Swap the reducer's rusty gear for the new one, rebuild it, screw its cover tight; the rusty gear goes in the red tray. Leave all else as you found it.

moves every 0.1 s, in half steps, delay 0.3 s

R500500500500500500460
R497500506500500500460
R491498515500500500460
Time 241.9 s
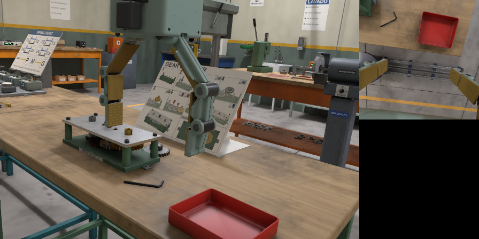C514 R490542375500600500575500434176e397391403

R483494530
R474490546500500500460
R463488567500500500460
R454484584500500500460
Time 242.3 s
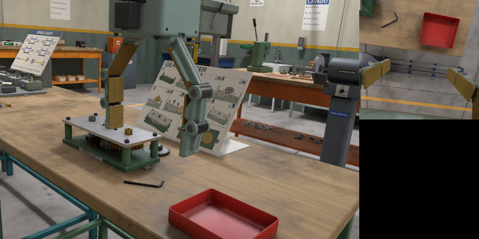C514 R488542379500600500575500434151e395389405

R445484596500500502460
R443482602502500502460
R442482604502500502460
R442482604502500502460
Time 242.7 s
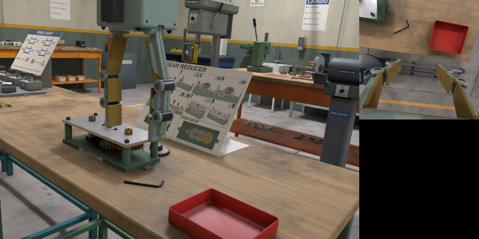C514 R479539396501600499575498434093e387380415

R442482604503498505460
R440482604503498505468
R440482604
R442484606
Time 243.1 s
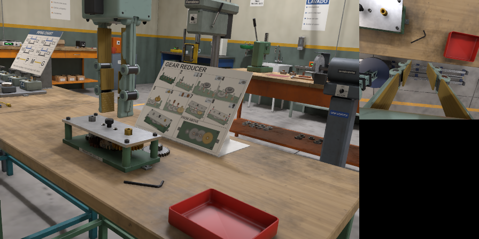C514 R466535419502600498575498434035e377372428

R442482604
R442482604
R440482604
R442482604
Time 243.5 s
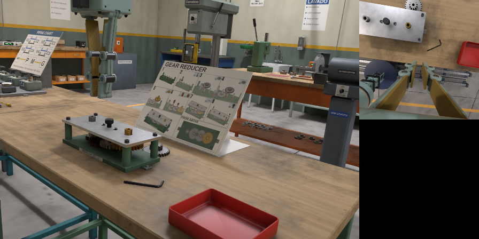C514 R453531441502600498575497434018e367365439

R442484604
R442482606
R443484602
R445484598
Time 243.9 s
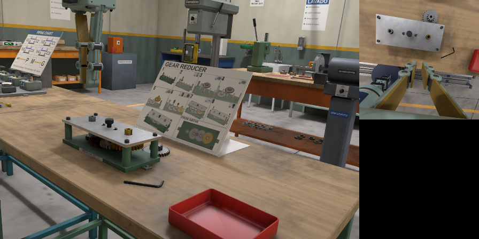C514 R440527464502600498575497434018e356360450

R451486587
R462488573
R473490550
R485494532
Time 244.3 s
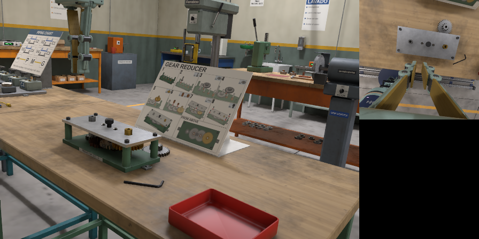C514 R428524485502600498575497434018e347357458

R493498517
hold
R500500502
R500500500
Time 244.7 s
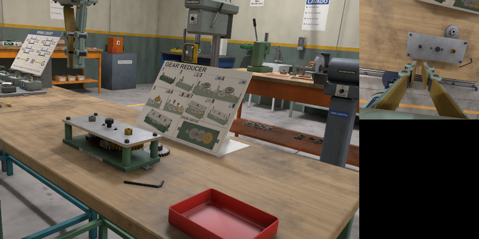C514 R424523493501600499575498434018e345356461

hold
B500497500
B500488500
B500476500
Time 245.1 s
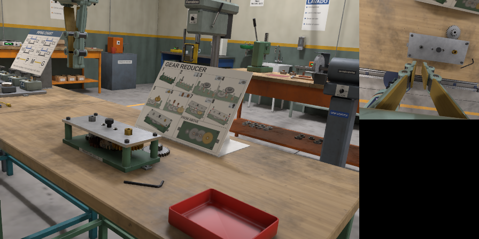C514 R424523493500600500575500434018e345357460

B500464500
B500454500
B500447500
B500443500
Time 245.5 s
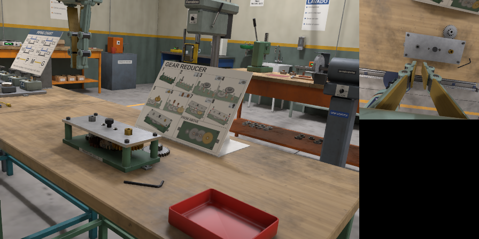C514 R430523487500600499575499434018e352356454

B500440500
B501441500
B501444500
B500449500
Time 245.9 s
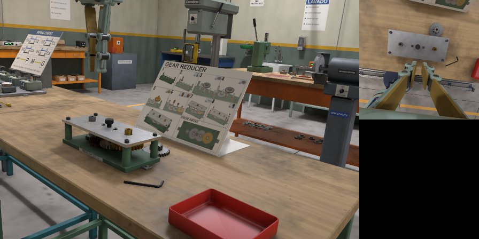C514 R449523471500600500575500434018e370357438

B500456500
B500466500
B500478500
B500489500
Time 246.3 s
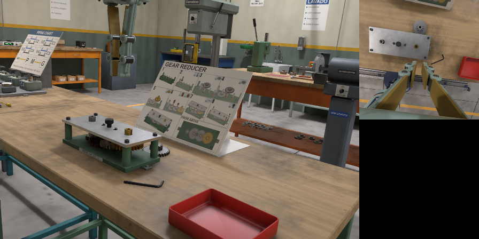C514 R467523456500600500575500434018e388357423

hold
hold
hold
hold
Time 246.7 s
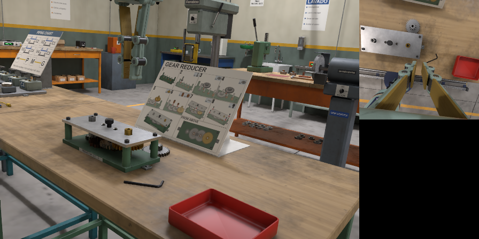C514 R471523452499600500575500434018e393357419

hold
R500502500
R500512500e500512500
R500528500e500528500
R500542500e502540500
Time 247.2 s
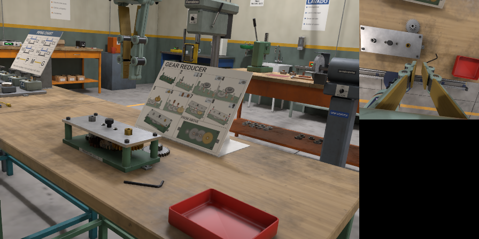C514 R471523452500600500575500434018e392357419

R500550500e506544503
R500548500e504544501
R500544500e500542500
R500540500e498540500
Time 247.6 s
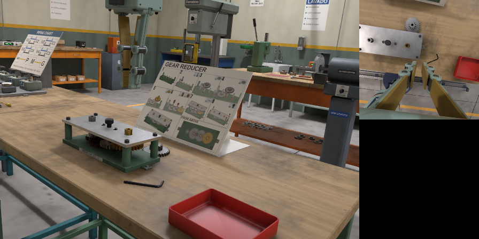C514 R471531452500600500575500434018e393364419

R500538500e498540500
R500530500e492538497
R500514500e490524496
hold
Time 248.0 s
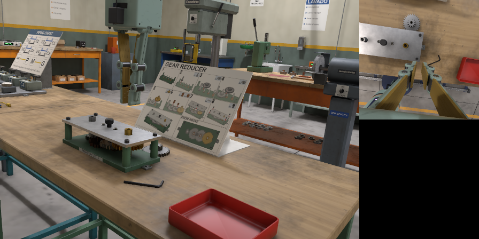C514 R471541452500600500575500434018e393373420

hold
hold
hold
R498512502
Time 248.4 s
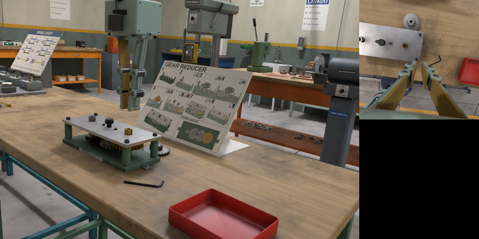C514 R471542452500600500575500434018e392376419

R497524504
R497544506
R495556505
R493560507
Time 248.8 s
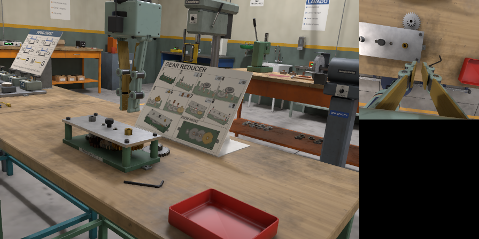C514 R471545452500600500575500434018e394377420

R493552507
R495536503
R498524502
R500522500
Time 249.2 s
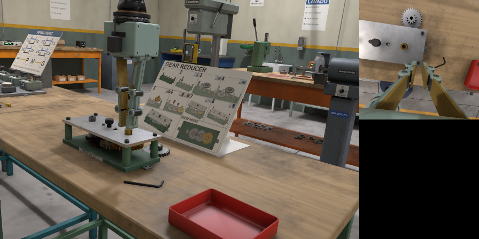C514 R469557454499600499575500434018e401381424

R500526500
R500524500
R500516500
hold
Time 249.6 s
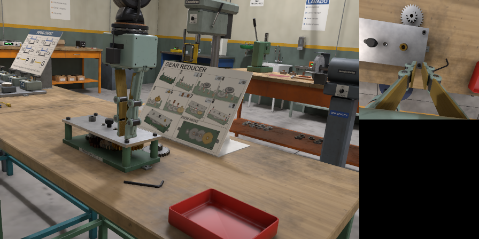C514 R469563454500600500575500434018e405384426

hold
hold
hold
R510500512
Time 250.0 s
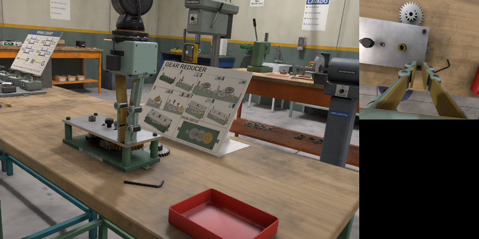C514 R469565454500600500575500434018e407384427

R519500519
R515502505
R503500480
R481500466
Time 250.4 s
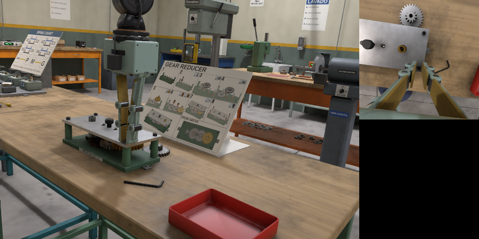C514 R471565456500600500575500434018e408385428

R468504462
R467502476
R481502503
R501504529
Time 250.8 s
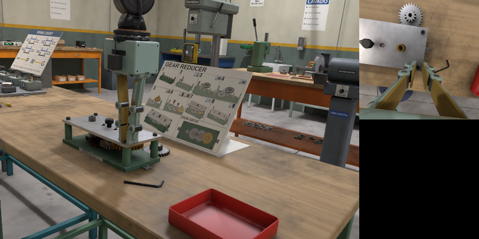C514 R468565452500600501575501434018e406384425

R520500538498500502500
R530502537
R533504524
R519504497
